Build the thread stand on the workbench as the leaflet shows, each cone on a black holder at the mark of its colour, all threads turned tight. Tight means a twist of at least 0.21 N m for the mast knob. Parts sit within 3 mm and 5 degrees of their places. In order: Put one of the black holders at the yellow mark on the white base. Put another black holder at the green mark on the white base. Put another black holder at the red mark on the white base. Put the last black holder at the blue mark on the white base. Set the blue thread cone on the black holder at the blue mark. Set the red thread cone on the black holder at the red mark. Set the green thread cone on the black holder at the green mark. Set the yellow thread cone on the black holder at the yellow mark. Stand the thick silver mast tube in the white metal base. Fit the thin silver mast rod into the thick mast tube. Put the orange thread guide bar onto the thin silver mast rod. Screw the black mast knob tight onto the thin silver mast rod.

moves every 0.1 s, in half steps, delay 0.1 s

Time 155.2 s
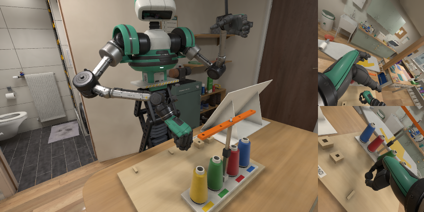C520 R523592377498600499582501443012t516527624i515563625m506544564r490541557l478540552e424534415 L568484408430528434430497572096t515512623i521394624m504394625r487393622l472396602e598540506

R541400472500470500500
R542398466500468500500t501514496r500502499l500501499
R545400462500468500500
R549406457500468500500
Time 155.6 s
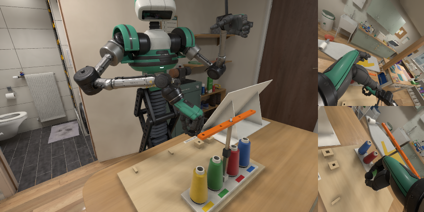C520 R532571371498600499593502463012t516527624i515563625m506545563r490543556l478541551e433528407 L568484408431528434430497572096t515512623i521394624m504394625r487393622l472396602e598540506

R555412450500470500500
R561420442500470500500
R564428438500470500500
R561438442500472500500
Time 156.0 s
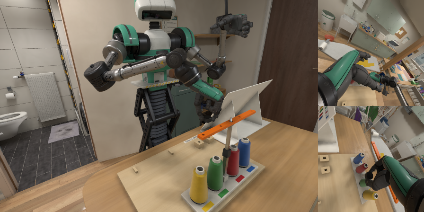C520 R543553360498600499599502485012t516527624i515563626m506545563r490543556l478542550e452522401 L568484408431528434430497572096t515512623i521394624m504394625r487393622l472396602e598540506

R555450449498476499500
R537476462498484501500
R520498479498492501500
R507508489
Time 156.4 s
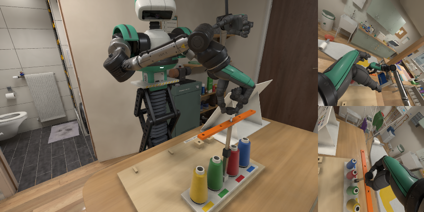C520 R553545350498600500600502501012t516527624i515563626m506545563r490543556l478542550e468514399 L569484408431528434430497572096t515512623i521394624m504394625r487393622l472396602e598540506

hold
R498500499
hold
hold
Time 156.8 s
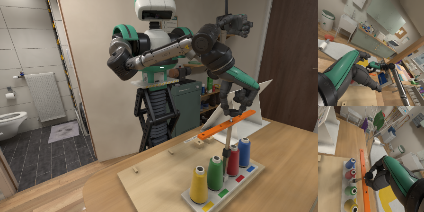C520 R553546349498600499600502501012t516527624i515563626m506545563r490543556l478542550e468514399 L568484408430528434430497572096t515512623i521394624m504394625r487393622l472396602e598540506

R496502499502500499500
R492504498503500497500
R492504500
R496506501
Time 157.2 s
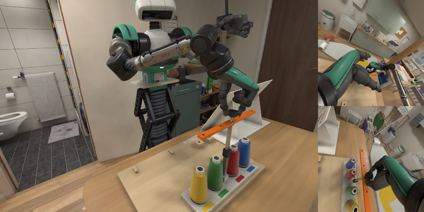C520 R553546349499600500600501501012t516527624i515563626m506545563r490543556l478542550e468515399 L569484408430528434430497572096t515512623i521394624m504394625r487393622l472396602e598540506

R498506499
R500508500
R501508502
R499508502
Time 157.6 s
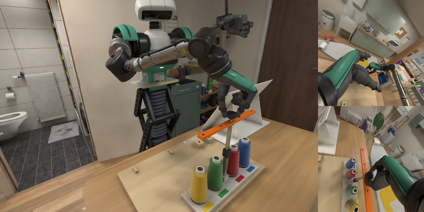C520 R552548349499600500600501501012t516527624i515563626m506545563r490543556l478542550e467516400 L568484408430528434430497572096t515512623i521394624m504394625r487393622l472396602e598540506

R500506500
R498506499
hold
hold
